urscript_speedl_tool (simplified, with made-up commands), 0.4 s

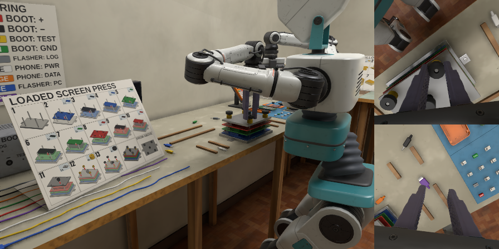R 406 244 1399, 0 100 0, 100 0 7, 40. L 249 287 1081, 0 100 0, -96 0 -28, 27. Base. Camera 390, 0 28 96, 100 1 0

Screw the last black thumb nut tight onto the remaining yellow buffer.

right: speedl(in_tool([0.000, 0.000, 0.000, 0.00, 0.00, 0.00]), a=5)
right: rq_move(174)
left: speedl(in_tool([0.000, 0.001, 0.003, 0.00, 0.01, 1.60]), a=5)
left: rq_move(171)
set_base([0.000, 0.000, 0.000])
